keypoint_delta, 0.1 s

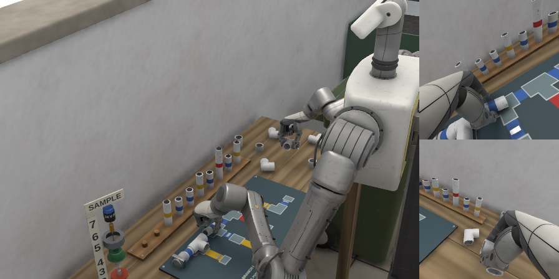R 266 1147 1807, -16 95 -26, -86 -1 51, 18, tips 14 24 134, 16 68 136, 7 48 68, -11 47 60. L -42 1209 1390, 6 100 8, 82 0 -57, 11, tips 15 -30 134, 16 -68 135, 7 -49 67, -11 -47 60. Base. Camera 1245, -2 52 85, 100 4 0

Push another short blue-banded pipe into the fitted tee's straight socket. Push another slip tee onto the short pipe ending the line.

R468499464502500503525501481t501515497i502485496m500500500r500500500 L490505486504497525523497512t500486496i502514496m500500500r500500500 B500500500
